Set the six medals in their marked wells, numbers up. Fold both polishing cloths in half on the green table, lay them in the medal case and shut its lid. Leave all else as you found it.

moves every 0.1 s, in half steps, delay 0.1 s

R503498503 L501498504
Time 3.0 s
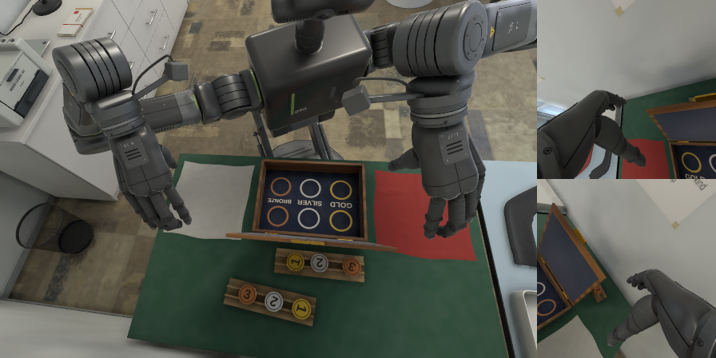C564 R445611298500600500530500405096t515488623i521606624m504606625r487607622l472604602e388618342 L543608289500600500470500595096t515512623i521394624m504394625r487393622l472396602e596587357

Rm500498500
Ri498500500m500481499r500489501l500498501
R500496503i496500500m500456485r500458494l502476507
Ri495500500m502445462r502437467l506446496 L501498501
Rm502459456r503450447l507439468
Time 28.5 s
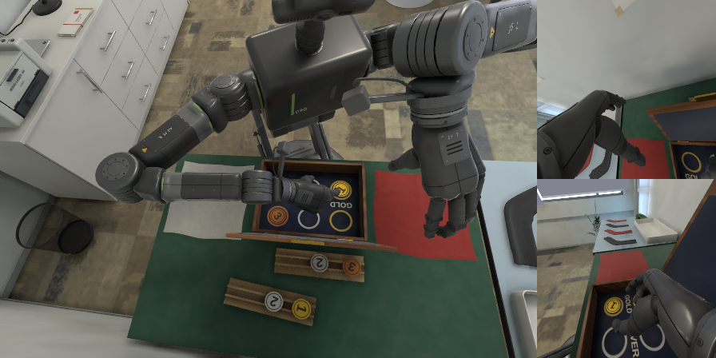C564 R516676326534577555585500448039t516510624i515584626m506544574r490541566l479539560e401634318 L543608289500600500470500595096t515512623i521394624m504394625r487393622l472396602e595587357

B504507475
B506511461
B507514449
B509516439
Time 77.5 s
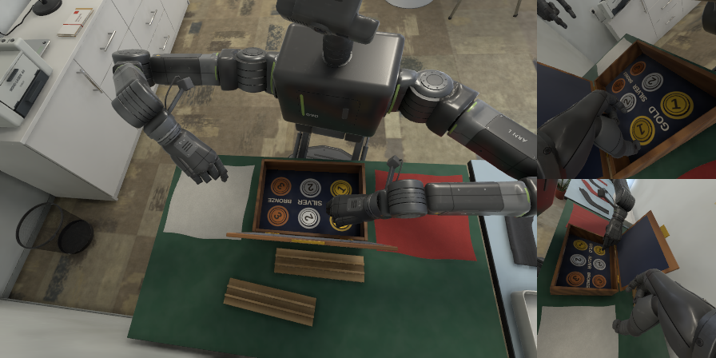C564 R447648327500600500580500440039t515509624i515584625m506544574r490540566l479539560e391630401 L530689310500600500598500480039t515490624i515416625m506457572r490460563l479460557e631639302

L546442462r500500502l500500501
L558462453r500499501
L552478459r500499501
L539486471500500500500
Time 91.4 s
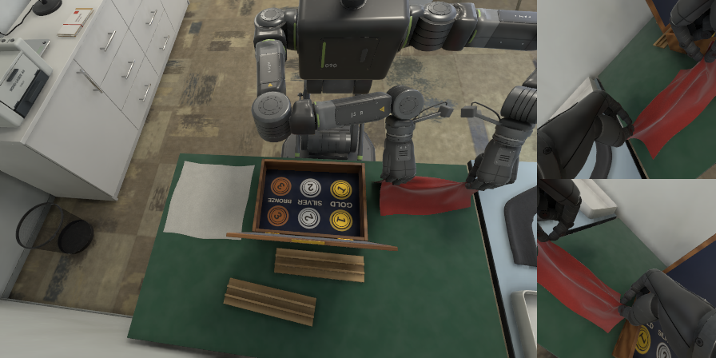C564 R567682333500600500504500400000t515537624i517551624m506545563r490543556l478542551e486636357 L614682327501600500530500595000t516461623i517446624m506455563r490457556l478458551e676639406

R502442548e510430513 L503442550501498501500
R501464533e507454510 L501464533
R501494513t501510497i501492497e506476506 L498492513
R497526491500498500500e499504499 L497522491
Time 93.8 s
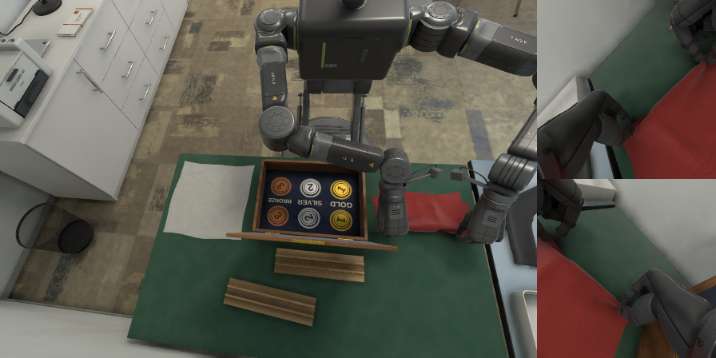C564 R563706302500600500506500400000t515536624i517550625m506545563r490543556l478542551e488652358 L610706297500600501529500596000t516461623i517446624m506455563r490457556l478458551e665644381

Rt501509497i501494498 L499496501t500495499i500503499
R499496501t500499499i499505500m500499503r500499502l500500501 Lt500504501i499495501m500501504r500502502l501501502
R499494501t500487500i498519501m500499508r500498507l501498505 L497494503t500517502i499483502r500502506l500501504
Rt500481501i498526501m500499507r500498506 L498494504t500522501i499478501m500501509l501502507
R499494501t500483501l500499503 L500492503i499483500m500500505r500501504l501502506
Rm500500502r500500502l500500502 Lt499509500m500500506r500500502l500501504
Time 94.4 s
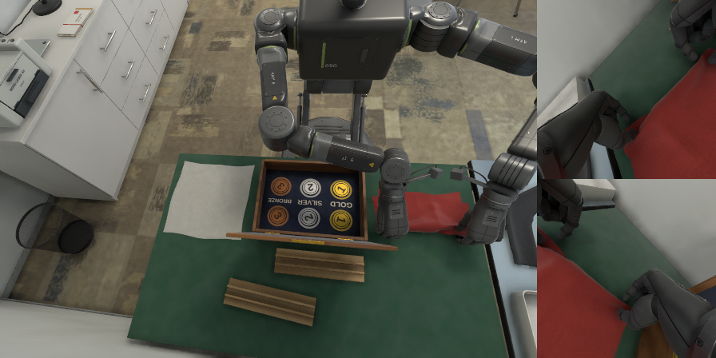C564 R563706302500600500506500400014t515526624i515566626m506543569r490541561l479540555e488652358 L610705297500600500529500596015t516474624i516431626m507457568r490459561l478460555e665644381

R499494501m500500504r500500502 L499494501m500500504r500500502l500500502
R497492503r500500502l500500502 L499492501t500502500r500500502l500500501
R498474504r500500502l500500502 L498474504r500500502
R498454510r500500502 L498454510r500500502
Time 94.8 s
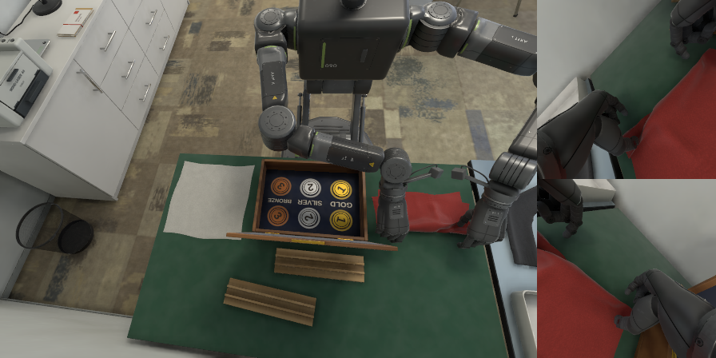C564 R563705302500600500506500400028t515517625i515577626m506543573r490541564l478540557e488651358 L610705297500600500529500596028t515483624i515423625m506457574r490459564l479461559e665644381

R501428521 L501428521
R501412533r500499501l501499501 L501412533
R503404538e497448497 L500404538
R503410538e499436499 L502410537
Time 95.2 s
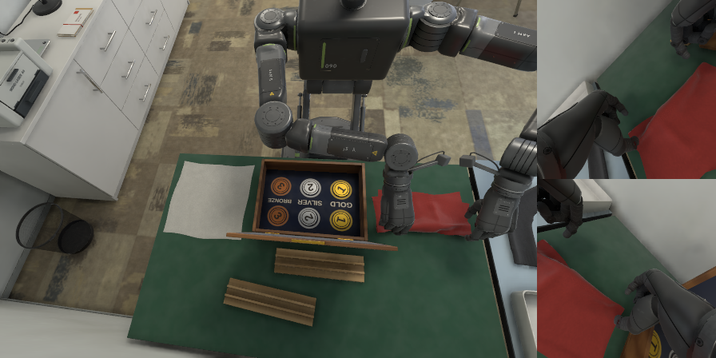C564 R563692306500600500506500400028t515517625i515577626m506543574r490541566l478540559e486645357 L610692300500600500529500596028t515483624i515423625m506457575r490459566l479461559e667641385

R502430528e501436501 L502430531
R499450520e500454503 L501450521
R498474510 L500472511
hold
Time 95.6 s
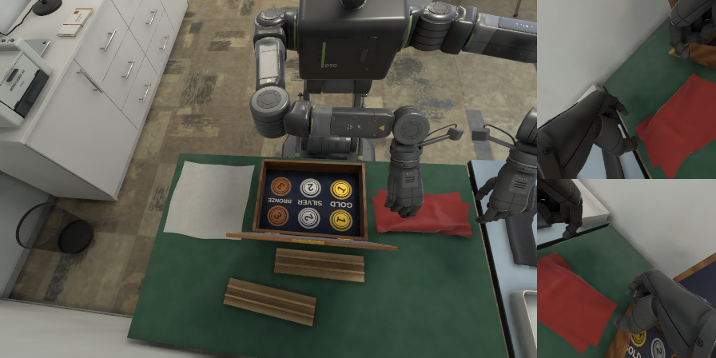C564 R564677312500600500506500400028t515517625i515577626m506543574r490540566l479539560e485633357 L611677307500600500529500596028t515483624i515423625m506457575r490459566l479461559e670637389

hold
hold
R498496504
hold
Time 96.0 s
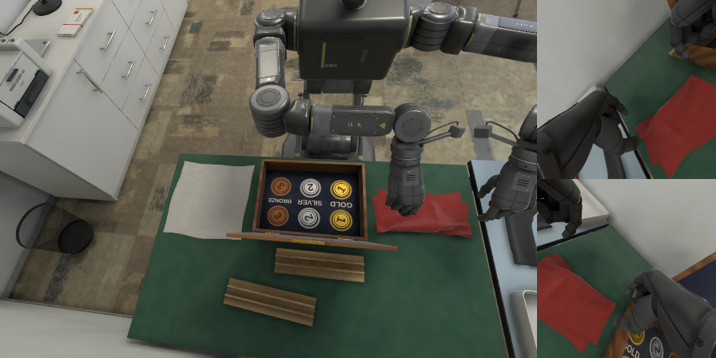C564 R564676312500600500506500400028t515517625i515577626m506543574r490540566l479539560e485633357 L611676307500600500529500596028t515483624i515423625m506457575r490459566l479461559e670637389

R497506506t500506500i500493500 L498506504t500494500i500505500
R498522510500498500500t500512500i500488500 L498520510t500489500i500511500
R498542518500496500500t500504499i500496499 L501542518500504500500t500488500i500511500
R497560525500494500500t501509498i501491498m500500498r500501498l500500498 L502560526499506499500t500496500i500503500m500500499
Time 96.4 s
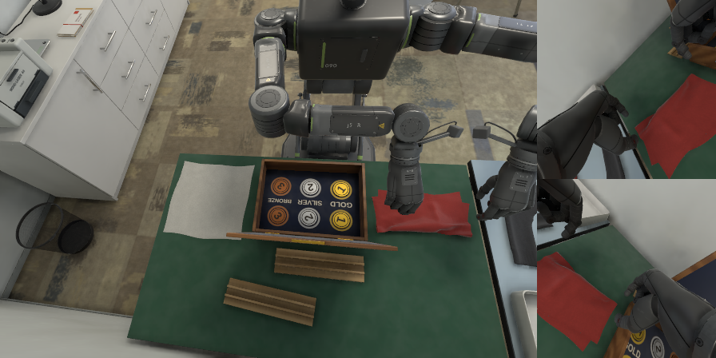C564 R564678313500600500506500400020t515522625i515571626m506543574r490540566l479539560e485634357 L611678308500600500529500596021t515478624i515428625m507457575r490459566l479461559e670638390

R495574530500492500500t500503500i500496500m500500501r500501500l499500500 L505574528497506500500t500501500i500501500m500499500
R495580532500492500500t500502501i500497501m500500501l500500501e486540500 L505580531499508501500t500501500
R495578532500492500500t500501501r500500501l500500501e489538503 L505578531500508500500t500496499i500505499m500500499e511508523
R497568525500494500500t500503499i500496499m500500499e491536503 L504566524500506500500t500499500i500502500m499500500
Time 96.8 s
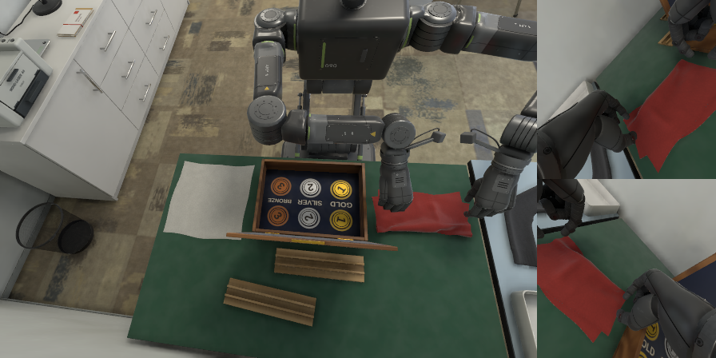C564 R564693318500600500511500401011t515528624i515565626m506543574r490541566l478539559e482642357 L612693313500600500534500594015t515474624i515433625m507456574r490459566l479461559e672641395

R497552517t500502500i500499500m499500500e497530503 L501550516t500499500
R498536510e501522501 L498538510t500495499i500504499m500500499r500500499l500500499
R498520504m500500501e501512501 L498520504t500501500i499500500m500500501r500501500l501500500
R499508501 L499508501t500497499i500504499m500500499
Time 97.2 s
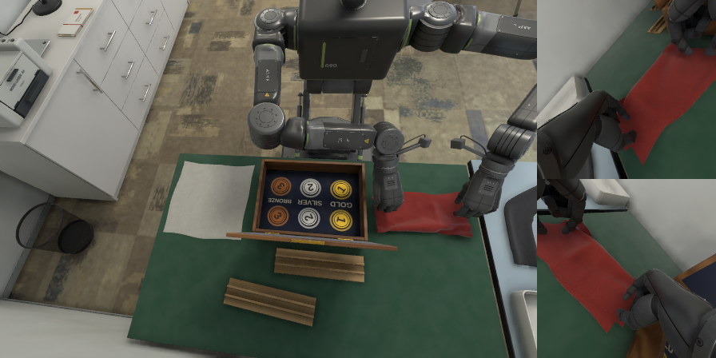C564 R563705322500600500514500401009t515530624i515564626m506543574r490541566l478539560e481648357 L613705316500600500536500593010t515471624i515435625m506456574r490459566l479461559e673643397

Lt500501501i500499501m500500501r500500501l500500501
Lt500498500i500502500l499500500
Lt501494499i501505499m500500498r500499498l500500498
Lt500501500i500499500m500500501r499500500l501500500
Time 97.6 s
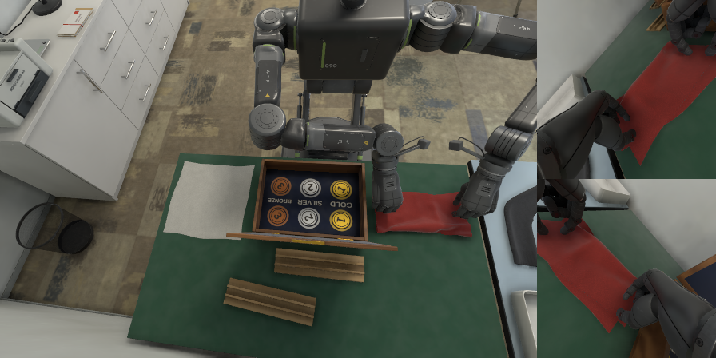C564 R563706322500600500514500401009t515529625i515564626m506543575r490541566l478539560e481649358 L613706316500600500536500593008t515470624i515437625m506457574r490460566l478461560e673643397

Lm500500501r500500501
R500496503 Ll500500501
hold
hold
hold
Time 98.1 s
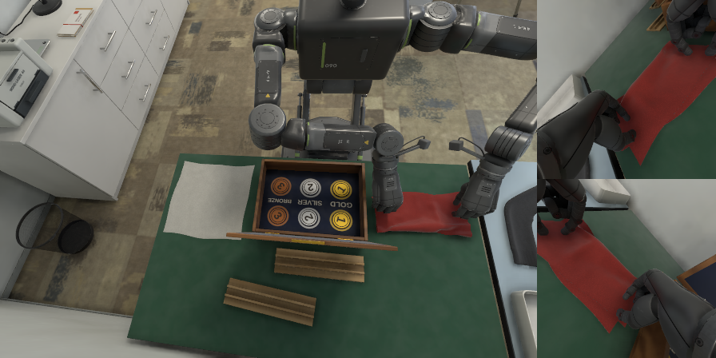C564 R564706322500600500514500401009t515529625i515564626m506543575r490541566l478539560e481649358 L613706316500600500536500593010t515471624i515436625m506456575r490460566l479461560e673643397

R497498500
R499502499 L500498503
R497504497 L500500503
hold
hold
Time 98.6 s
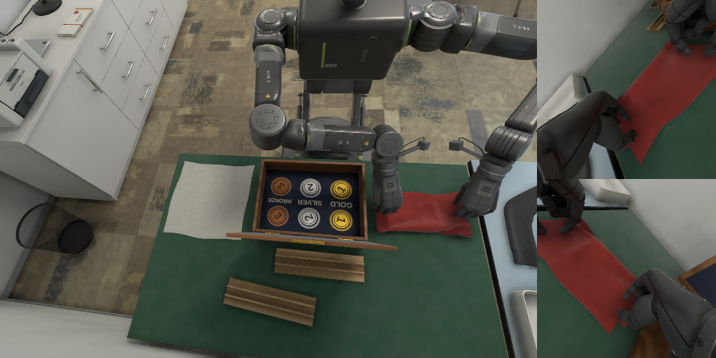C564 R563707321500600500514500401009t515529625i515564626m506543575r490541566l478539560e481649358 L613707316500600500536500593010t515471624i515436625m506456575r490460566l479461560e673643397

hold
R500498506 L500498497
R505498511 L503498492
R510500516 L505498485
R510500516 L506500483
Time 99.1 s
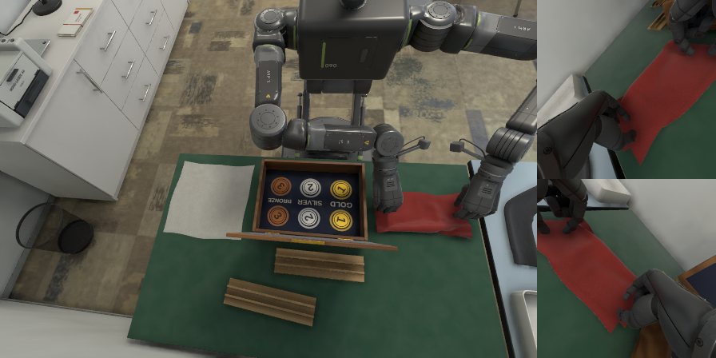C564 R564707323500600500514500401009t515530625i515564626m506543575r490541566l478539560e481649358 L614707315500600500536500593010t515471624i515436625m506456575r490460566l479461560e673643397

R510500516t500499499 L508500482t500500501
R510498516 L508500482
R511498514 L508500482
R510500513t500498500 L506500483t499498500
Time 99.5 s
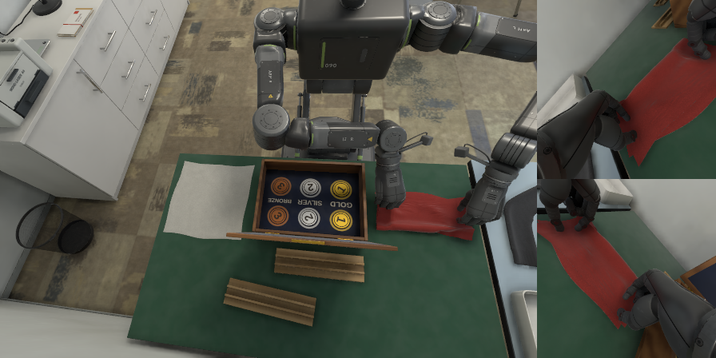C564 R566707326500600500514500401009t515530624i515564626m506543575r490541566l478539560e483650358 L615707311500600500536500593011t516473625i516436625m506456575r490460566l479461560e672643394

R507500510t500499501 L505500487
Rt500500501 Lt498497499
L501500499t497497499
Ri499500499 Lt497497499
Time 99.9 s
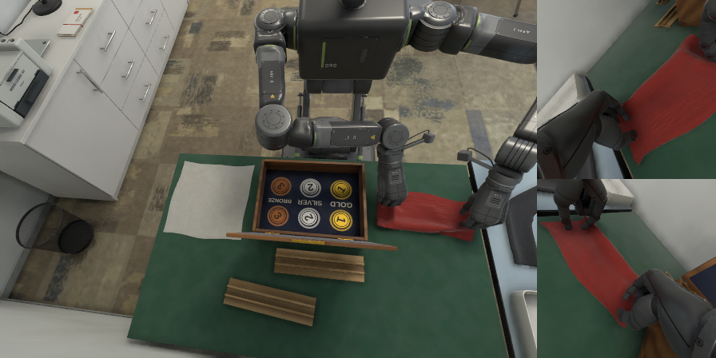C564 R568707327500600500514500401009t515530624i515565626m506543575r490541566l478539560e485650358 L616707309500600500536500593010t516471625i516436625m506456575r490460566l479461560e671643393

hold
R500494503t500496500i499502499 L499496501t498502499i499496500
R499476501t501489500i500508500e497502500 L499478501t498509500i499489500
R499454501t501483500i500512500 L499452501t499515500i499483500
R496426501499500499500t500489500 L497424503t501511500i500490500
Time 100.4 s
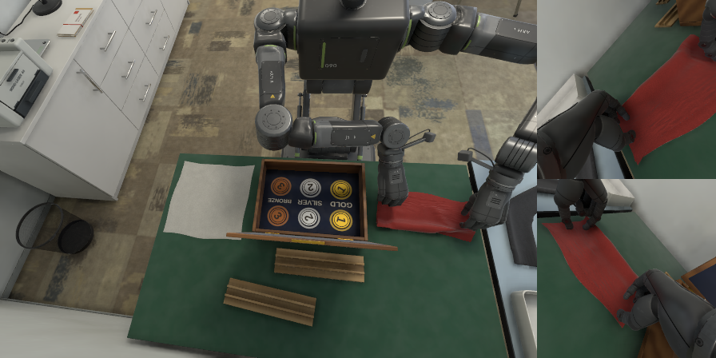C564 R568705327500600500514500401014t515526624i515567625m506543575r490541566l478539560e485650358 L616706308500600500536500593014t513473624i515432625m506456575r490460566l479461560e671643393

R497406503t500496500 L497404503i500497500
R497398503e501444499 L497398503
R498408504e503434500 L497406503t501500500
R499426501e504440502 L499426501
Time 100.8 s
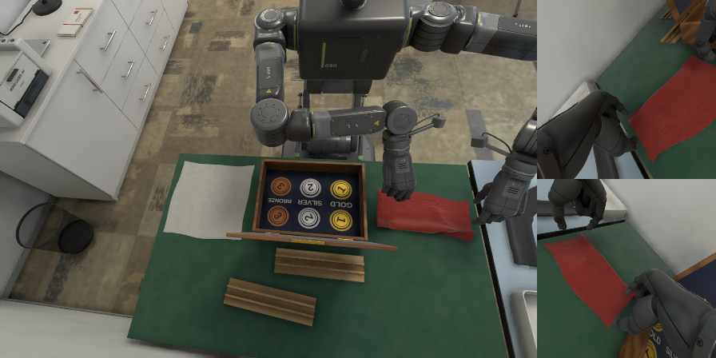C564 R568688327500600500514500401029t515516624i515576625m506543575r490541566l478539560e484642357 L616688309500600500536500593029t514483624i515423625m506456575r490460566l479461560e672640394

R499452501e504454502 L499452501
R499474501e504472502 L499474501
hold
hold
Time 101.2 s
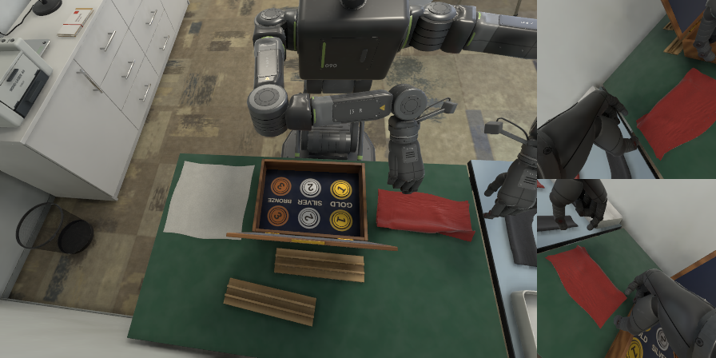C564 R568677327500600500514500401028t515516624i515576625m506543575r490541566l478539560e484632357 L616677309500600500536500593029t515483624i515423625m506456575r490460566l479461560e672638394

hold
hold
hold
B499496500
B496486500
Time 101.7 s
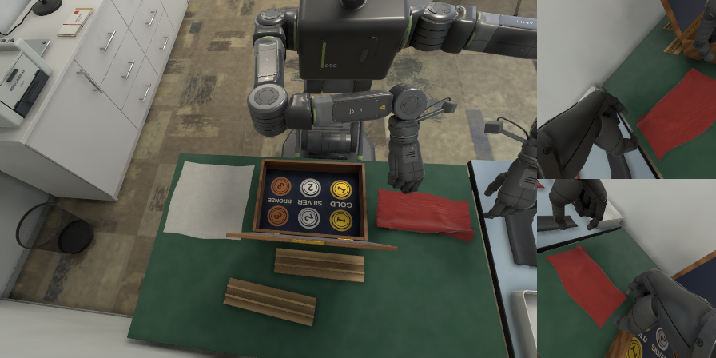C564 R568677327500600500514500401028t515516624i515576625m506543575r490541566l478539560e484632357 L616677309500600500536500593029t515483624i515423625m506456575r490460566l479461560e672638394

B491473500
B486460500
B483450500
B481443501
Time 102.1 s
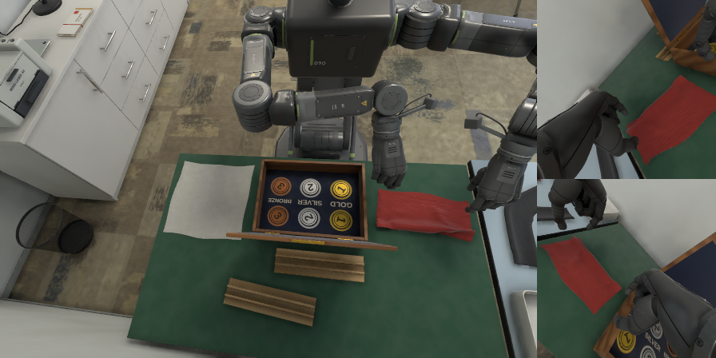C564 R556677333500600500514500401028t515516624i515576625m506543575r490541566l478539560e474632362 L604677314500600500536500593029t515483624i515423625m506456575r490460566l479461560e662638398

B481441501
B481441501
B482446500
B484453500
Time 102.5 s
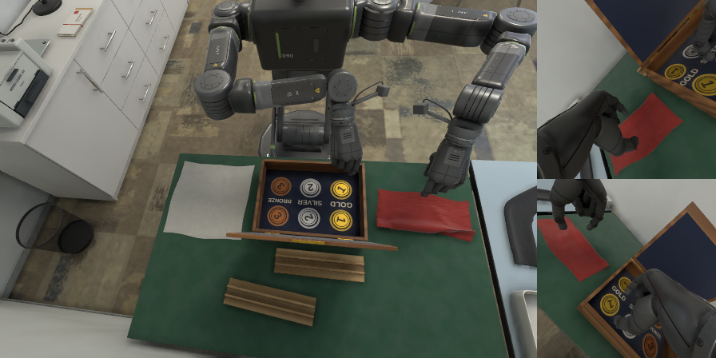C564 R532677344500600500514500401028t515516624i515576625m506543575r490541566l478539560e451632373 L580677326500600500536500593029t515483624i515423625m506456575r490460566l479461560e639638409

B488463500
B492476501
B496489500
hold
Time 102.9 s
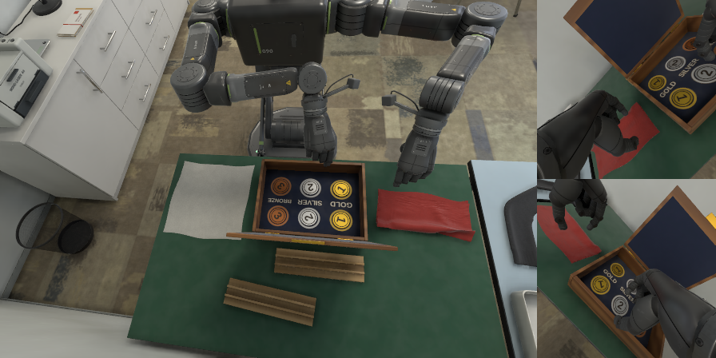C564 R518677351501600500515500401028t515516624i515576625m506543575r490541566l478539560e436632380 L566677332500600500536500593029t515483624i515423625m506456575r490460566l479461560e623638417

hold
hold
hold
hold
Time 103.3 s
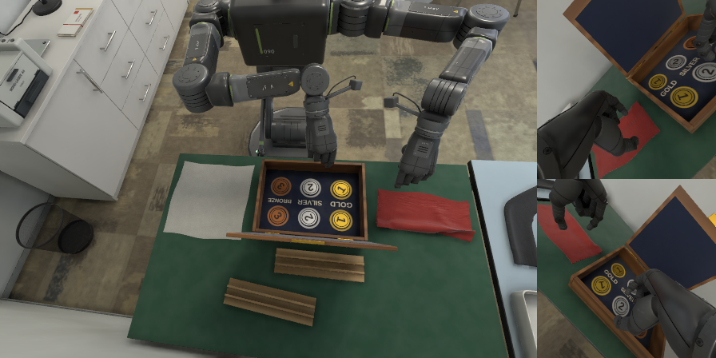C564 R520677350500600500514500401028t515516624i515576625m506543575r490541566l478539560e436632380 L568678332500600500536500593029t515483624i515423625m506456575r490460566l479461560e623638417

hold
hold
hold
R477500499t500496500i500505501 L477498502t500505500i500495500
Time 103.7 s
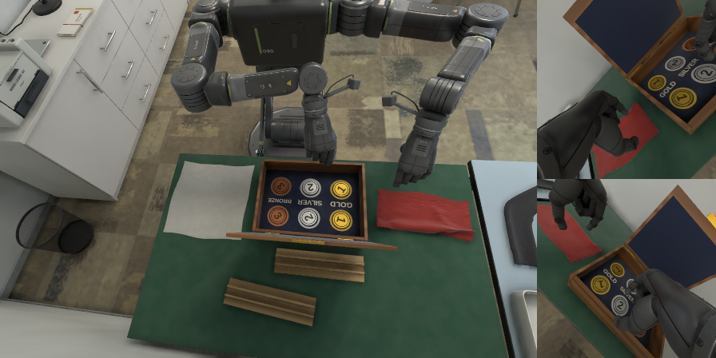C564 R519677350500600500514500401028t515516624i515576625m506543575r490541566l478539560e435632380 L567677332500600500536500593029t515483624i515423625m506456575r490460566l479461560e623638417

R449500496500502500500t500490500i500511501 L449500502t500510500i500490500
R418502492i500510500 L418502501
R400504490500502500500 L400504499
R391506490500504500500e402504519 L390504500500498500500
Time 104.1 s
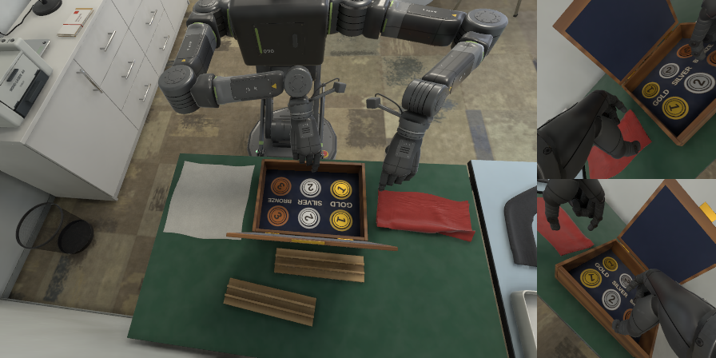C564 R507678349500600500513500401042t515508624i515586626m506543575r490541566l478539560e426633381 L555678332500600500536500593042t515492624i515414625m506456575r490460566l479461560e620638412

R387506489500504500500e399500527 L385504501
R387504489500504500500 L387504500
R388504490 L387506500e434488425
R388506490500504500500 L387506500500498500500
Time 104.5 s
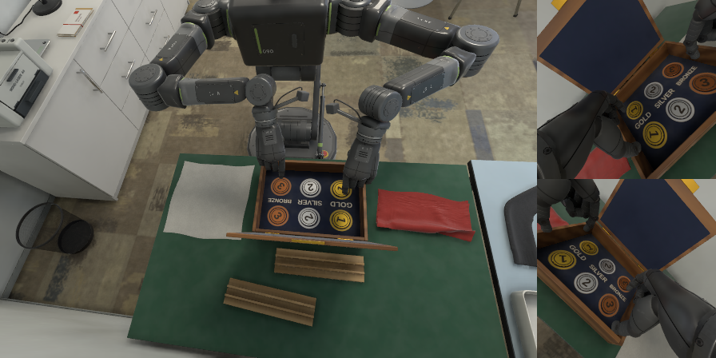C564 R484679346501600500511499401044t515507624i515587625m506543575r490541566l478539560e405634386 L532679331500600500535500594043t515493624i515413625m506456575r490460566l479461560e610637397

R387506489 L387504500
R387506489501504501500 L387506500
R387506489e422506560 L385506501
R390506489500504500500e432504562 L388504501500498500500
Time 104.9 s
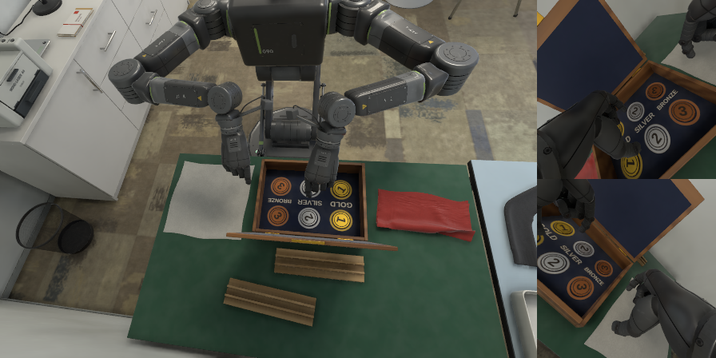C564 R460681344500600500508500400044t515507624i515587625m506543575r490541566l478539560e386637397 L508681331500600500534500594043t515493624i515413625m506456575r490460566l479461560e594636382

R387504489500504500500e433506566 L388506501
R386504487500504500500e440508568 L387506500e394496458
R387506489e449508565 L387506500e393498466
R390504489500504500500e457506563 L388502499497498500500e392498473
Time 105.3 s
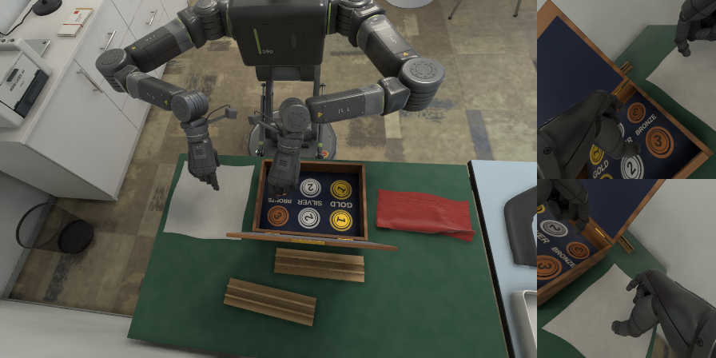C564 R436683341500600500506500400044t515507624i515587625m506543575r490541566l478539560e372638411 L484683331500600501534499594043t515493624i515413625m506456575r490460566l479461560e573636371

R391508490e463508557 L391508501e390506480
R391510487500504500500e470508553 L391510499e390508489
R398516489e475508546 L397516499e395510497
R417534491499502501500 L418536501
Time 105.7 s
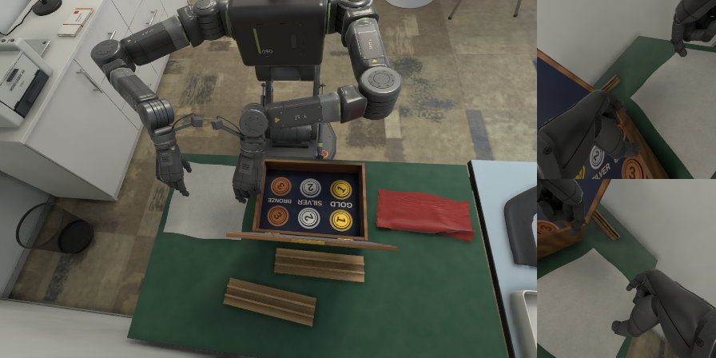C564 R413685338501600500503500400044t515507624i515587625m506543575r490541566l478539560e364640424 L460685330501600500533499595043t515493624i515413625m506456575r490460566l479461560e550636367

R442552494500502503500 L443554501
R469554496 L470556501
R490542498 L490544501
R500524503 L501524501
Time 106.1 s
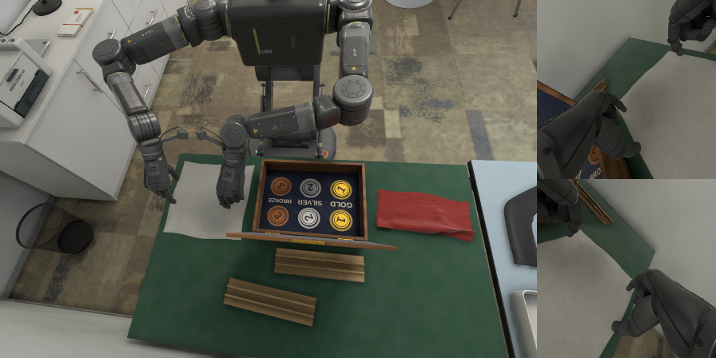C564 R401695337500600501503501400044t515507624i515587625m506543575r490541566l478539560e361643429 L449696330501600500533499595043t515493624i515413625m506456575r490460566l479461560e536641368

L501506501
hold
hold
hold
hold
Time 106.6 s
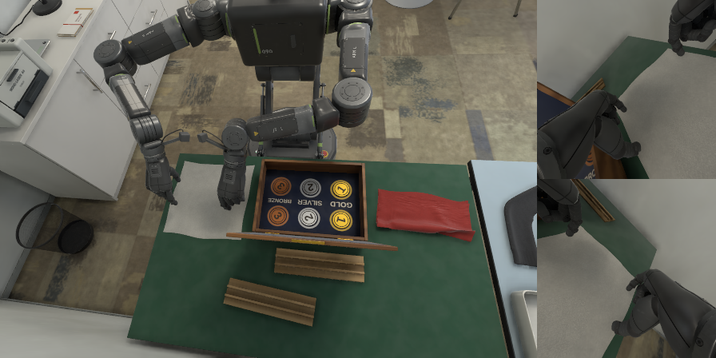C564 R401698337500600500502500400044t515507624i515587625m506543575r490541566l478539560e361644430 L449698330500600500533500595043t515493624i515413625m506456575r490460566l479461560e536644368

R503498500 L504498502
R506498500 L506498503500498500500
hold
L504496502
hold
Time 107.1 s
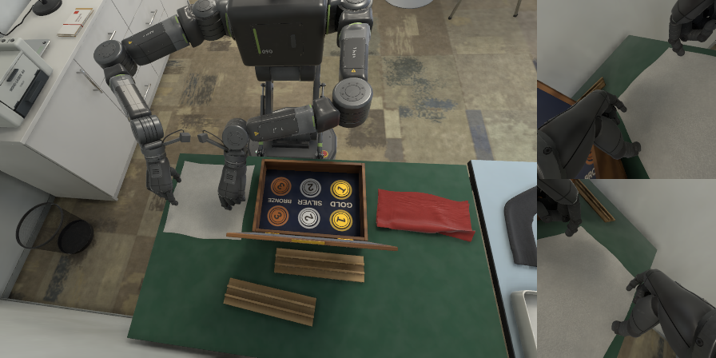C564 R402698337500600500502500400044t515507624i515587625m506543575r490541566l478539560e361644429 L450698330501600500532500595043t515493624i515413625m506456575r490460566l479461560e536644368

hold
R499516501 L497518500
R496534501 L496536498501502501500
R496542501 L496544498e491522503
R500534500499502499500 L499534499e494514503
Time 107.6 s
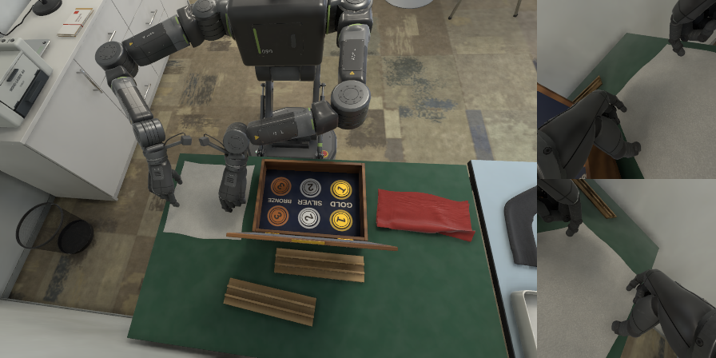C564 R401703337500600501502501400044t515507624i515587625m506543575r490541566l478539560e361646429 L449703330500600501533499595043t515493624i515413625m506456575r490460566l479461560e535646368

R501518501 L500518503
R503504503500500500500
hold
L503498500
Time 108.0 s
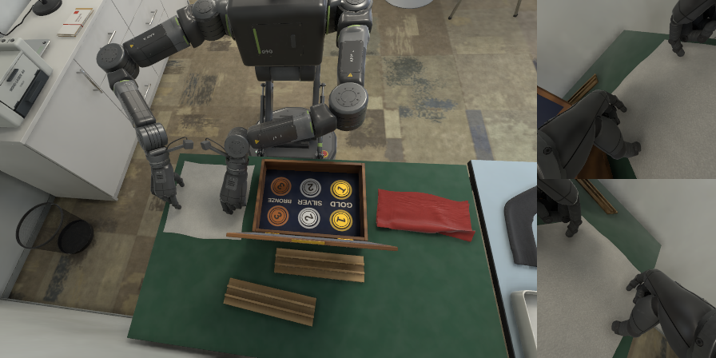C564 R401707337500600500502500400044t515507624i515587625m506543575r490541566l478539560e361647430 L448707330500600501533499595043t515493624i515413625m506456575r490460566l479461560e535648368

hold
R501504499 L503504500499498501500
R501508499 L501508501
R501506501 L501508501
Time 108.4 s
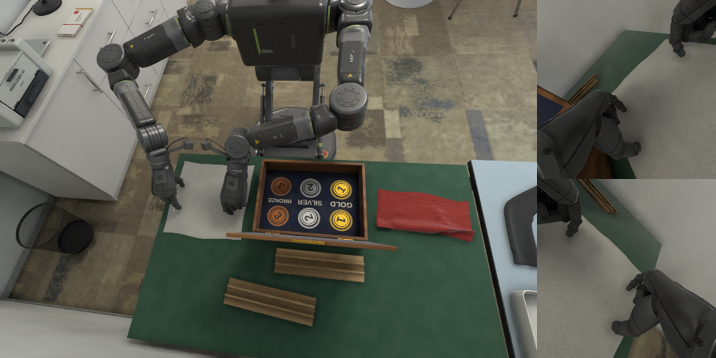C564 R401707337500600500502500400044t515506624i515587625m506543575r490541566l478539560e362647429 L448707330499600500532500595043t515493624i515413625m506456575r490460566l479461560e535648368

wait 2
Rt500504500i500496500 Lt500495500i500503500
R501504501t500506500i500494500 L504506502t500493500i500505500
hold
Ri500494500 Li501506500
Rt500501500i500494500 Lt501499500i501501500
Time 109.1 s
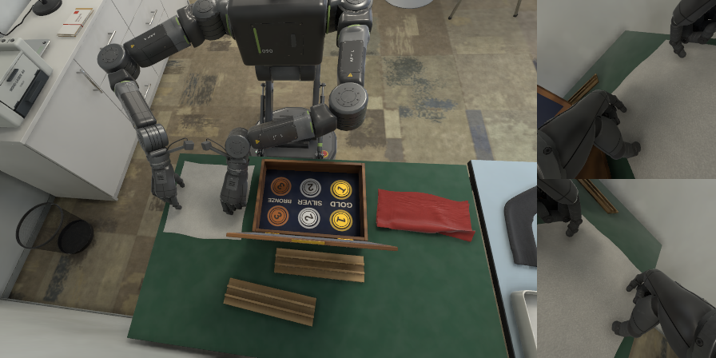C564 R401707337500600500502500400042t515507624i514585625m506543575r490541566l478539560e362648429 L448707330499600500532500595043t514493624i515414625m506456575r490460566l479461560e535649368

L503504503t501492500i501507500m500500499r500500499
R500506503i501494500 L503504503t501485500i501514500m500500497r500500497l501500498
Lt501480499i501520499
Rt501501500i501494500 L503506503t501481498m500500497r500500497l501500497
R501504504t500501500 L503506503t501483497i501517497m500500497r500500497
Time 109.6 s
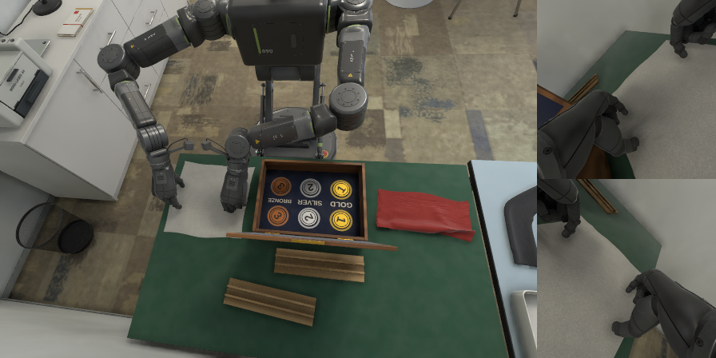C564 R401707336501600500502500400042t515506624i515582625m506543575r490541566l478539560e362648429 L448707330499600500532500595026t515481624i515425625m506456572r490460564l479461558e535649368

Lt501486497i501515497m500500497r500500497l501500497
Lt501490498i502515497m500500497r500500497
L504504504t501492499i502512498m500500497r500500497l500500498
Rt501506500m500500499 L503504503t500494499i501510498m500500497l500500498
